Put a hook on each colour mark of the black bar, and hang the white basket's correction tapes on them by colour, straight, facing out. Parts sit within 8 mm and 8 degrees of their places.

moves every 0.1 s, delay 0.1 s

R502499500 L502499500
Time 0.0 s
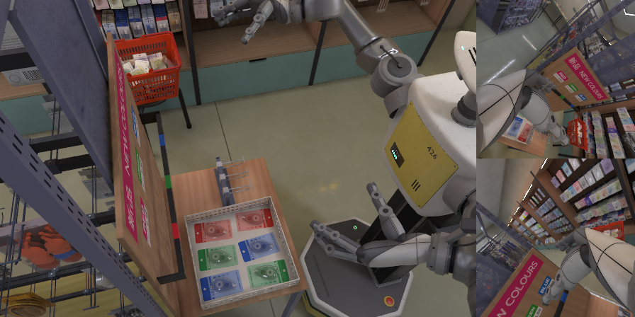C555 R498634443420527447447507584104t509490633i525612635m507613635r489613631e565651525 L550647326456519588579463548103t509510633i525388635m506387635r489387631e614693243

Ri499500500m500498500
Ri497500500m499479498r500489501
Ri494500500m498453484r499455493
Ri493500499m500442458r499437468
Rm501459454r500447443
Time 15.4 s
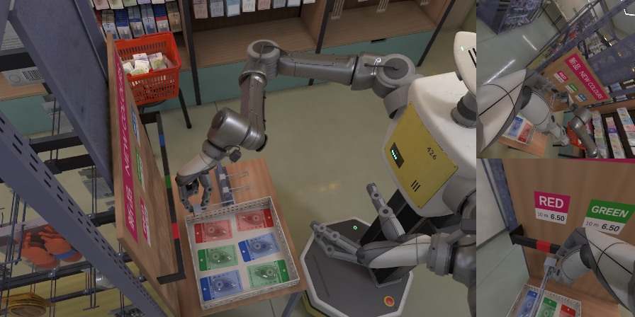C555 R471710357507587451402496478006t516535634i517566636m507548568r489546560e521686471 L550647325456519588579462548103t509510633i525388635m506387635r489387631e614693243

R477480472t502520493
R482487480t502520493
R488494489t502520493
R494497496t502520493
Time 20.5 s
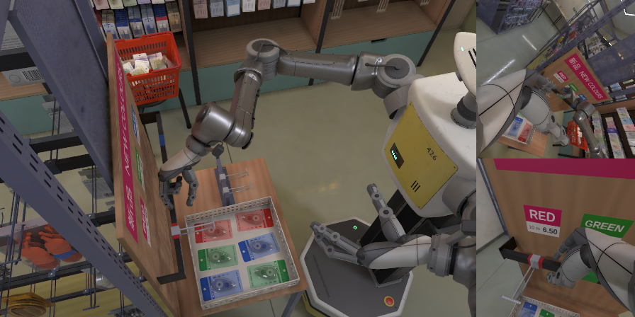C555 R465707365505585448402494480018t515527634i516575636m507547580r489544571e523685478 L550647325456518588579462548103t509510633i525388635m506387635r489387631e614693243

R519512553e519503548
R516520550501499500500e522505546
R513528546501498500500e522507540
R509536541501498500500
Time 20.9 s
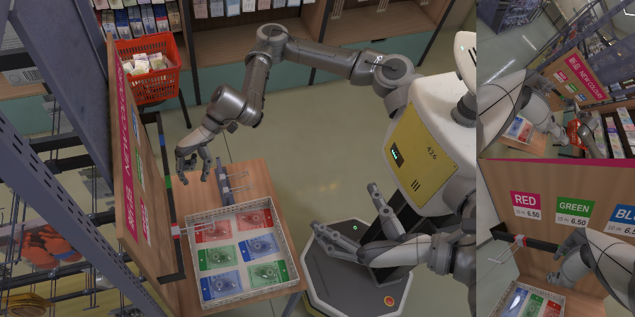C555 R472716386505586449403493479018t515527634i516575636m507547580r489544571e533687499 L550647326456518588579463548103t509510633i525388635m506387635r489387631e614694243

R506542537
R504544533502499499500
R504545531
R504545531
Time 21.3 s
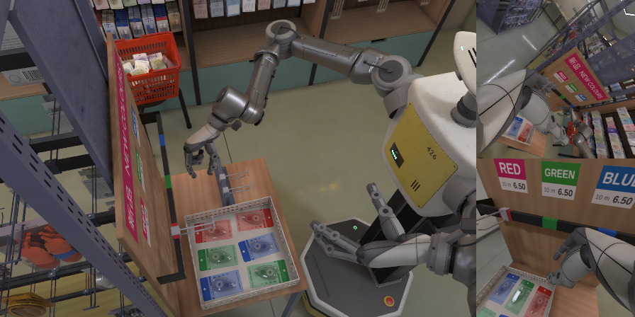C555 R474735401506587451403494477018t515527634i516575636m507547580r489544571e541695510 L550647326456519588579462548103t509510633i525388635m506387635r489387631e614694243

R505546532
R507545533
R508544533501501500500e519515515
R509542534e519513514
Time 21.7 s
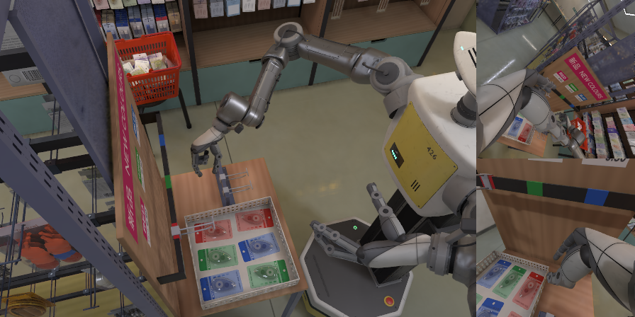C555 R476754415506587451403494477018t515527634i516575636m507547580r489544571e551702518 L550647326456519588579462548103t509510633i525388635m506387635r489387631e614693243

R510542534e520513514
R511542535e521513514
R512541536500501499500
R513539534
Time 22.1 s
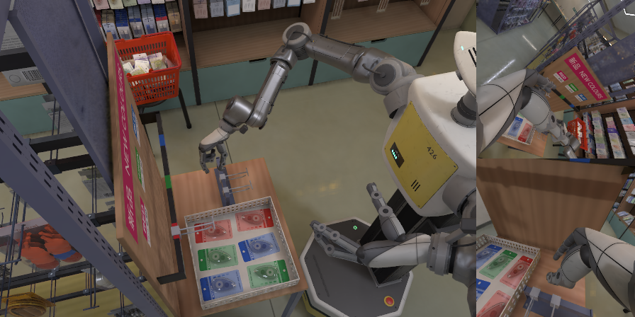C555 R481773430506587452403495478018t515527634i516575636m507547580r489544571e560707524 L550647326456519588579462548103t509510633i525388635m506387635r489387631e614694243

R512536531
R510529524500501500500
R508521514
R505513506
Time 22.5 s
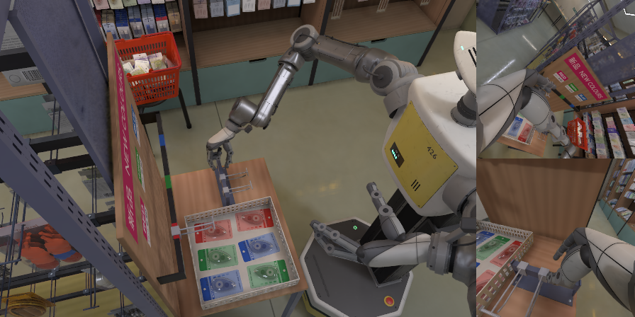C555 R485786441506587451402495479018t515527634i516575636m507547580r489544571e568713527 L550647326456519588579463548103t509510633i525388635m506387635r489387631e614694243

R502505502
hold
hold
hold
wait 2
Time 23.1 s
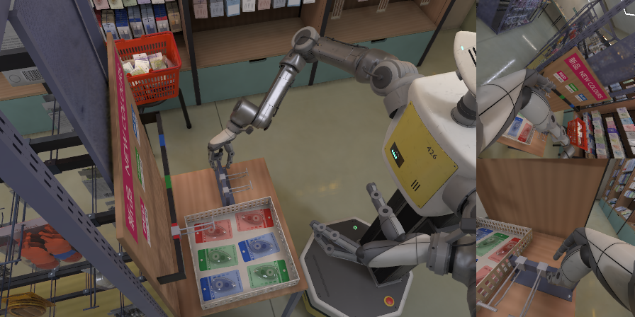C555 R485788441506587451402495479018t515527634i516575636m507547580r489544571e568714527 L550647326456519588579462548103t509510633i525388635m506387635r489387631e614694243

R501498499
hold
R501499499
hold
hold
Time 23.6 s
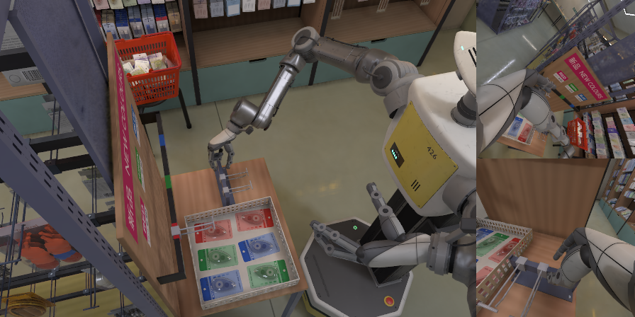C555 R485787441506587451402495479018t515527634i516575636m507547580r489544571e568714527 L550647326456519588579462548103t509510633i525388635m506387635r489387631e614694243

R502504498
R503510495
R502513493
R502513491
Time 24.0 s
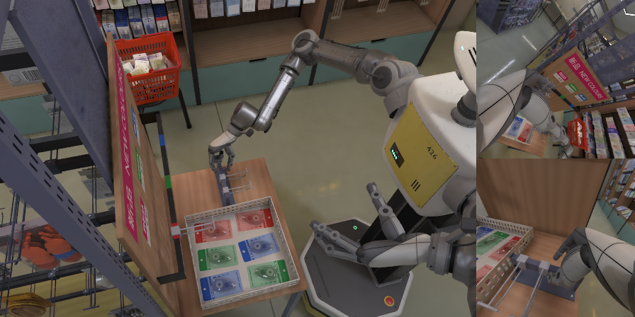C555 R486791439506587451402495479018t515527634i516575636m507547580r489544571e568718526 L550647326456519588579462548103t509510633i525388635m506387635r489387631e614694243

R502513492
R502511494
R502506497500501500500
hold
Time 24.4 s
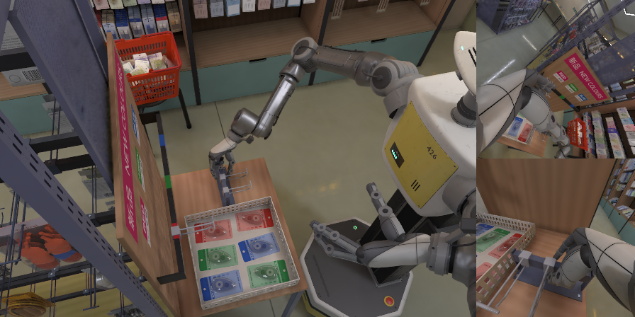C555 R486796436506587451402496480018t515527634i516575636m507547580r489544571e568723523 L550647326456519588579462548103t509510633i525388635m506387635r489387631e614694243

hold
hold
Rt500501500i500497500
R501499500499500500500t501505500i500494500
Ri500494500
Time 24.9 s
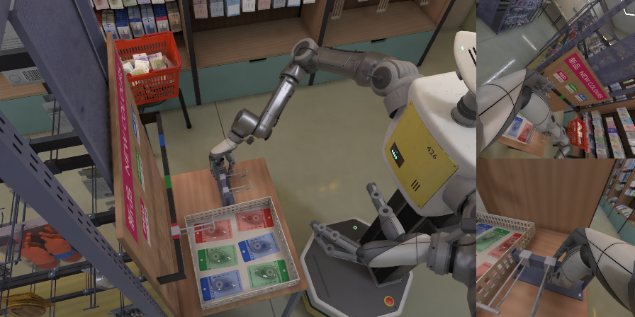C555 R486796436506587451402496480015t515528634i516573636m507547580r489544571e569723523 L550647326456519588579462548103t509510633i525388635m506387635r489387631e614694243

Rt501504500i500494500
Rt500504500i500494500
Ri500498499
R501499500t500504500i500499499
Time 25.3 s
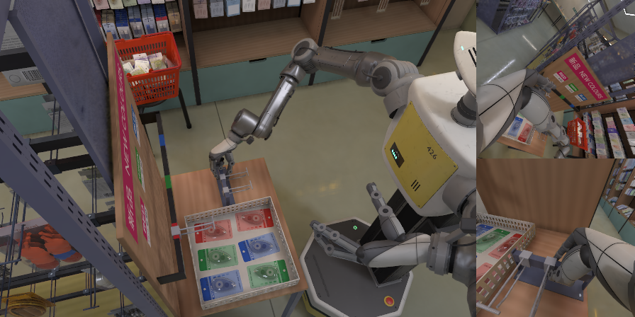C555 R486796436506587451402495480008t516534634i516568636m507547580r489544571e569723523 L550647326456519588579462548103t509510633i525388635m506387635r489387631e614694243

R501498500t500504500
R501494500t500502499i501495499
R501488500t501509497i502487497m500500498r500500498
R501480500t501516495i503481494m500500496r500500497
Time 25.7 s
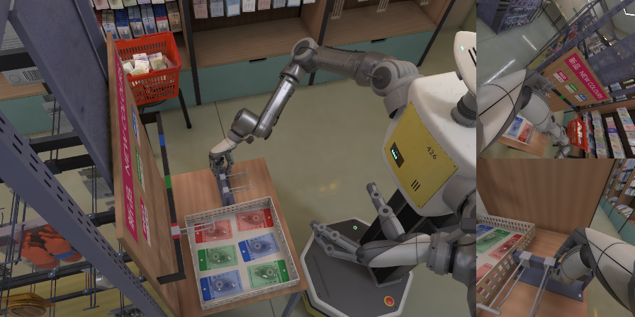C555 R486794436506587451402495480006t516535634i517568636m507547579r489544571e568722524 L550647326456519588579462548103t509510633i525388635m506387635r489387631e614694243

R502475498t501519494i503479493r500500497
R501473494t502520494m500500497r500500497 L502499500
R501471487t502520493m500500497r500500497e489483500
R501467478t502520493m500500497r500500497
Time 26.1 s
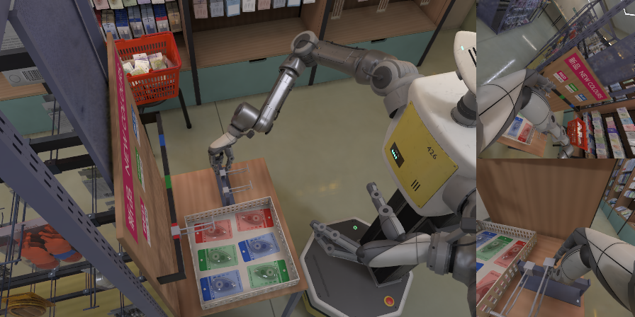C555 R486783434506587451402495480005t516535634i517566635m507548575r489544567e566715526 L550647326456519588579463548103t509510633i525388635m506387635r489387631e614693243

R502463470t502520493m500500497r500501497
R503460466t502520493m500500497r500501497
R503458466t502520493m500500497r500501497
R503456468500499500500t502520493m500500497r500501497
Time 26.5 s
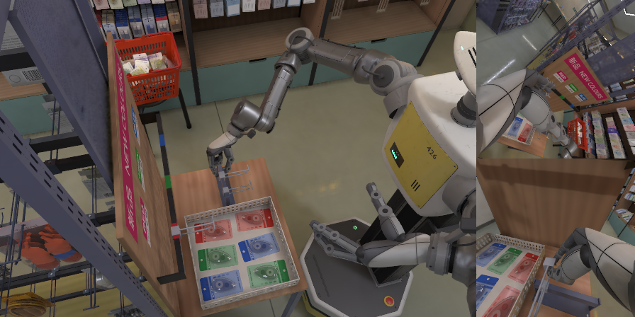C555 R486766420506587451402495480005t516535634i517566635m507548571r489545563e559711522 L550647326456519588579462548103t509510633i525388635m506387635r489387631e614693243

R503455471t502520493m500500497
R501454473t502520493m500501497r500501498
R498453475t502520493r500501499e478478487
R495452477t502520493
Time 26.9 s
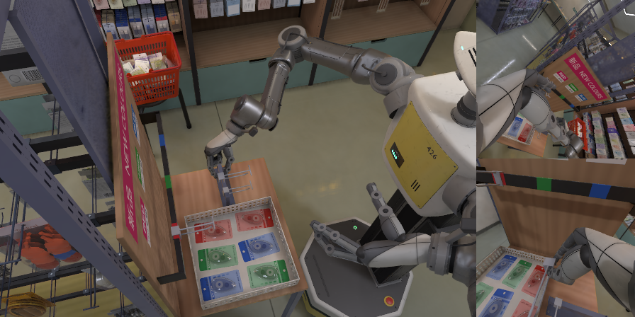C555 R486744407506587451402495480006t516535634i517566635m507549568r489546560e551703517 L550647326456519588579462548103t509510633i525388635m506387635r489387631e614693243

R490452478t502520493
R485453479t502520493
R481454480t502520493
R476457480t502520493
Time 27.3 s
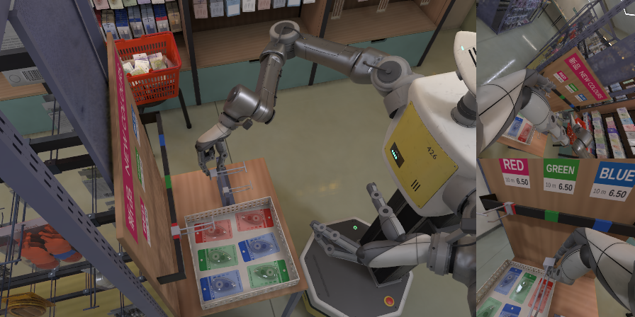C555 R480727398507587451402496479006t516535634i517566635m507549567r489546560e541694509 L550647326456519588579462548103t509510633i525388635m506387635r489387631e614693243

R472459480t502520493
R468463480t502520493
R466467480t502520493e479483468
R467473481t502520493e481484468
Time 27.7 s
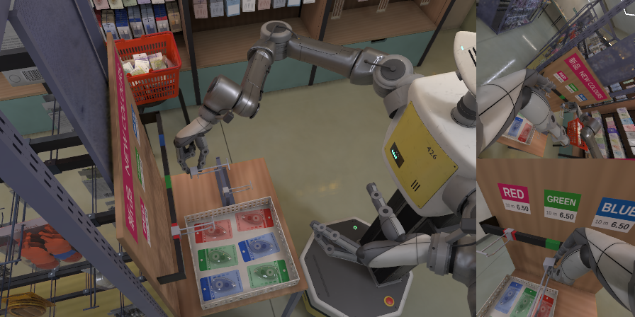C555 R466711389507587451402496479006t516535634i517566635m507549567r489546560e532686497 L550647326456519588579462548103t509510633i525388635m506387635r489387631e614693243

R469479483t502520493
R476488488t502520493
R484495493t502520493
R492499498t502520493
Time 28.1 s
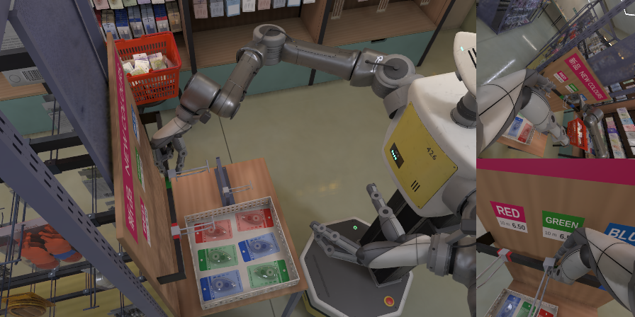C555 R455705383507587451402496479006t516535634i517566635m507549567r489546560e526682487 L550647325456519588579462548103t509510633i525388635m506387635r489387631e614693243

Rt502520493
Rt502520493
Rt502520493
Rt502520493
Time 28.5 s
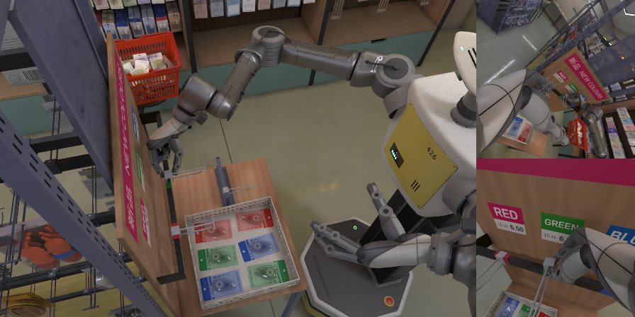C555 R454705383506587451402496479006t516535634i517566635m507549567r489546560e526683486 L550647325456519588579462548103t509510633i525388635m506387635r489387631e614693243

Rt502520493
Rt502520493
Rt502520493
R501499502t502520493
Rt502520493
Rt502520493
Rt502520493
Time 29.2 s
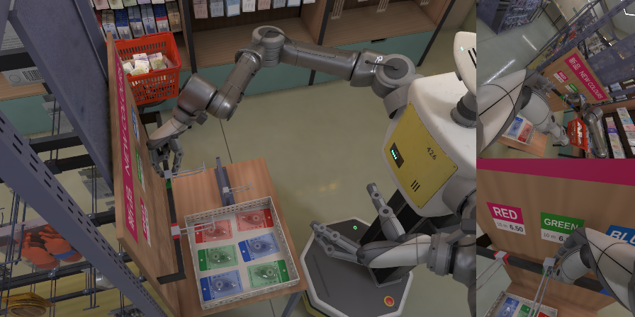C555 R454705383506587451402495479006t516535634i517566635m507549567r489546560e526683486 L550647325456519588579462548103t509510633i525388635m506387635r489387631e614693243

R501499501498500500500t502520493
R501499501496500499500t502520493
R501499503494500498500t502520493
R500499504491501498500t502520493
R499500503490501498500t502520493
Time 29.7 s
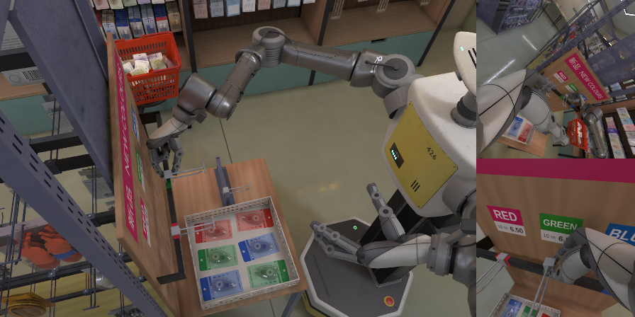C555 R454705383508583445402496480006t516535634i517566635m507549567r489546560e527685488 L550647325456519588579462548103t509510633i525388635m506387635r489387631e614693243

R500499503492500498500t502520493
R500499502495500499500t502520493
Rt502520493
R502499501499500500500t502520493
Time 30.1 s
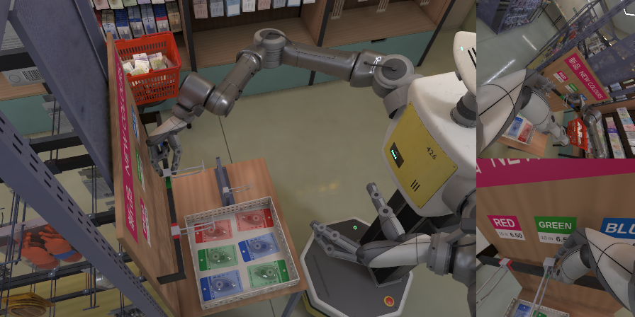C555 R453705384509577437402496481006t516535634i517566635m507549567r489546560e528688490 L550647326456519588579462548103t509510633i525388635m506387635r489387631e614693243

R502499501t502520493
Rt502520493
R501501501t502520493
R501505501500500499500t502520493
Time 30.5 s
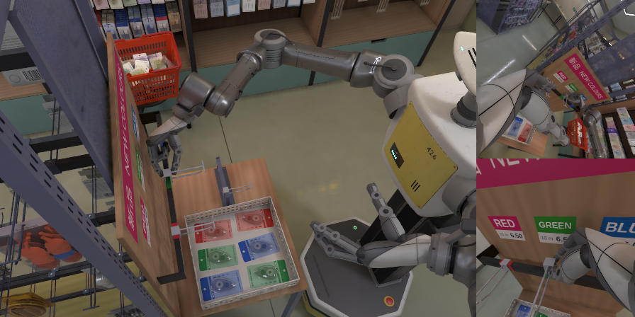C555 R453705384509577436402496481006t516535634i517566635m507549567r489546560e528688490 L550647326456519588579462548103t509510633i525388635m506387635r489387631e614693243

R500508501t502520493
R499509500t502520493
R499511500t502520493
R500514500t502520493
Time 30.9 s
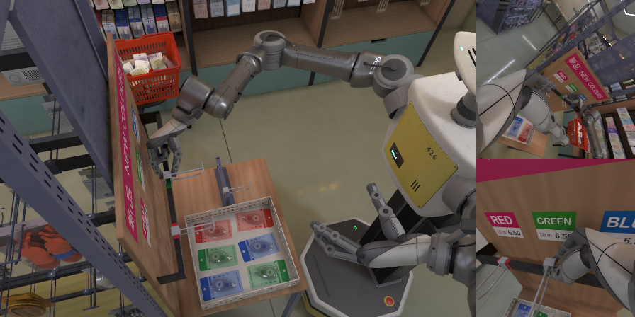C555 R452709384510577436402497481006t516535634i517566635m507549567r489546560e528690490 L550647326456519588579462548103t509510633i525388635m506387635r489387631e614693243

R501515500t502520493
R502514501t502519493
R502509501t502519493
R502504501t502519494
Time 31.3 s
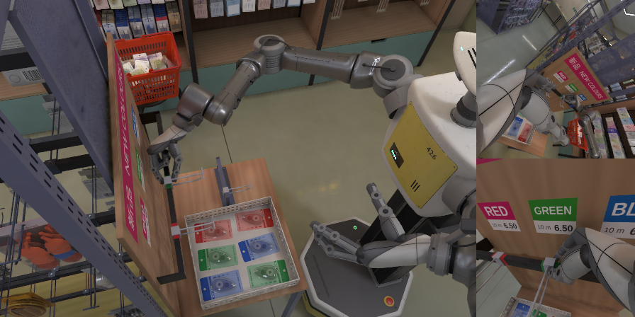C555 R452715384510577436402497481006t516536634i517567636m507549567r489546560e529694490 L550647325456519588579462548103t509510633i525388635m506387635r489387631e614693243

Rt502519494
Rt502519494
Rt502519494
R501499501500500500500t502519493
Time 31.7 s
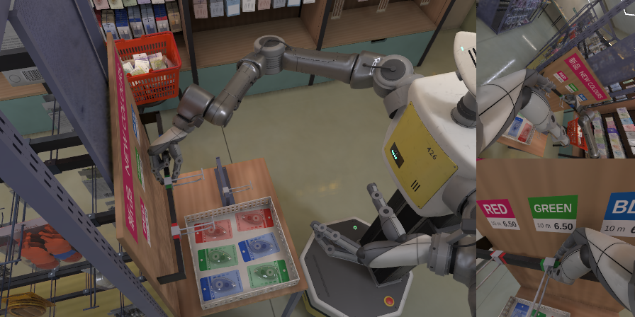C555 R452715384510577437402496480006t516536634i517567636m507549567r489546560e528694489 L550647325456519588579462548103t509510633i525388635m506387635r489387631e614693243

Rt502519493
Rt502519493
Rt502519493
Rt501512496i502488496
Rt500502500i500498500
Rt500499500i500501500
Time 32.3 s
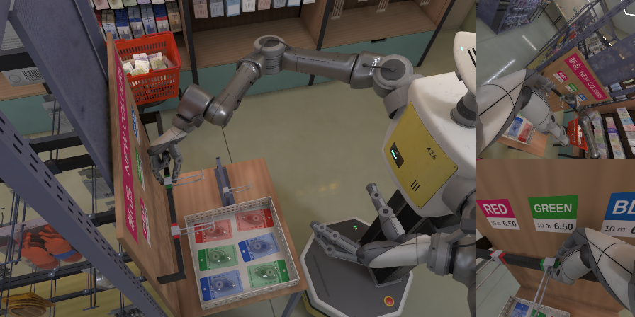C555 R452715384510577437402496480006t516535634i517567636m507549567r489546560e528694489 L550647325456519588579462548103t509510633i525388635m506387635r489387631e614693243

hold
Rt500500499i500500499
Rt500499500i500501500
Rt500496500i500504500
